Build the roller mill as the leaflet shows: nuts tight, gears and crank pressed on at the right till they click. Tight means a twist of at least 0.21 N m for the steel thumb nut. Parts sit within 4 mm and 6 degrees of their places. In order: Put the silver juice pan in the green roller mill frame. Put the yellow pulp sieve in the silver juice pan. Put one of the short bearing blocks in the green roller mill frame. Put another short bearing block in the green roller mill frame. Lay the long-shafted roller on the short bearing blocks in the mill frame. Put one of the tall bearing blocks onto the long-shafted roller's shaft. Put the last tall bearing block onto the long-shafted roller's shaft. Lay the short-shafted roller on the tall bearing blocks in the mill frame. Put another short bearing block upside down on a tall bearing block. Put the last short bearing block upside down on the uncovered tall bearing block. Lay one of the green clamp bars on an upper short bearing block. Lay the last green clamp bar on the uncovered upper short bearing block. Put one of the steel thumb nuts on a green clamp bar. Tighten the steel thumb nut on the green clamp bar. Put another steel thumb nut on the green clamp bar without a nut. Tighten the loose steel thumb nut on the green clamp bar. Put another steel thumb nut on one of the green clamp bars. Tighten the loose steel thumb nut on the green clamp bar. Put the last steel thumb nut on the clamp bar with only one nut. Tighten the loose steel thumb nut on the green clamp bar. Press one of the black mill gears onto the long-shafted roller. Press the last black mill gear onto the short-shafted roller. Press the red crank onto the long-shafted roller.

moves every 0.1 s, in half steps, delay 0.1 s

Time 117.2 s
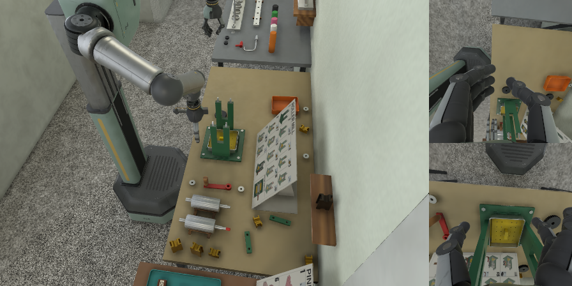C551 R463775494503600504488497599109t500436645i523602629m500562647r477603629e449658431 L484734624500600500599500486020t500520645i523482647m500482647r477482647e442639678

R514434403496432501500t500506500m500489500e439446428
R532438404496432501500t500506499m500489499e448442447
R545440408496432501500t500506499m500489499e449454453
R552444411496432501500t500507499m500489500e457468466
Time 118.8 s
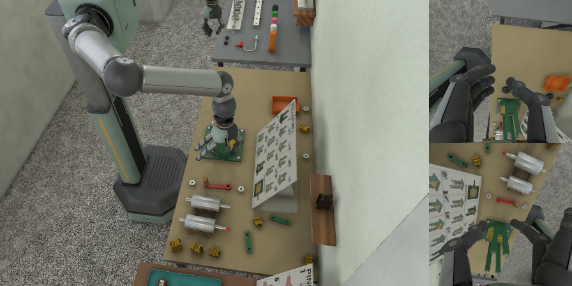C551 R496733431500600500402500478041t500467645i523603629m500525646r477603629e431632415 L484734624500600500599500486020t500520645i523482647m500482647r477482647e442639678

R508494487500490500500t500506499i500498502m500493498r500498501e507498505
R508494489500490500500t500503500i500500499m500501500r500500499e507498505
R505496493500492500500t500502500r500501499e505498503
Re503494504
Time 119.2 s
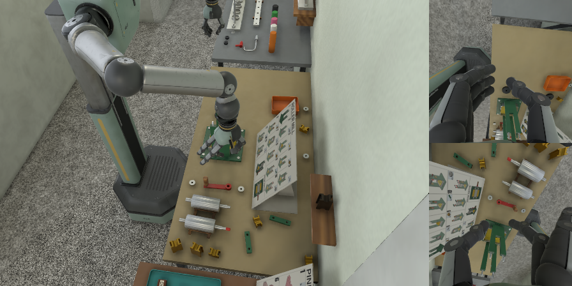C551 R498732428500600501405500470035t500471645i523601631m500523646r477601630e432632416 L484734624500600500599500486020t500520645i523482647m500482647r477482647e442639678

Ri500502498
Ri500502498
hold
B503498500
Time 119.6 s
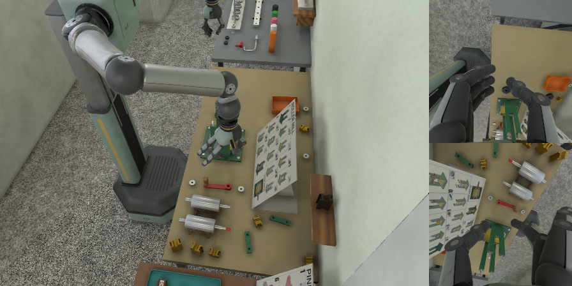C551 R499731427500600500405500469038t500471645i523598633m500527646r477603629e432631416 L484734624500600500599500486020t500520645i523482647m500482647r477482647e442640678

Ri500502498 B511492500
B523483500
R503506493 B534475500
Ri500503498 B542469499
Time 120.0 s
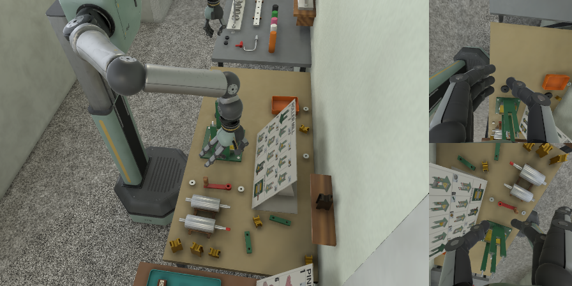C551 R504730423500600500405500469038t500471645i523597634m500527646r477603629e440631408 L489734619500600499599499486020t500520645i523482647m500482647r477482647e450640671

B545466499
Ri500504497 B545466500
Ri500505496 B540470500
B532476500
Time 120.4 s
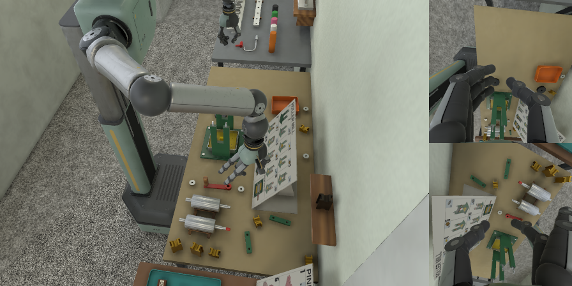C551 R522732404500600501405500470038t500471645i523600632m500527646r477603629e456631391 L508734601500600500599500486020t500520645i523482647m500482647r477482647e467640654

B522484500
B510493500
hold
hold
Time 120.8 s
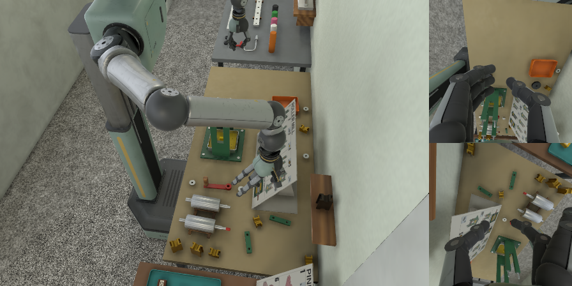C551 R529732397500600501405500470038t500471645i523603629m500527646r477603629e461631386 L515734593500600500599500486020t500520645i523482647m500482647r477482647e472640649

R494522503 B500500500
R498552498
R499580494e510546500
R495594497e512558502
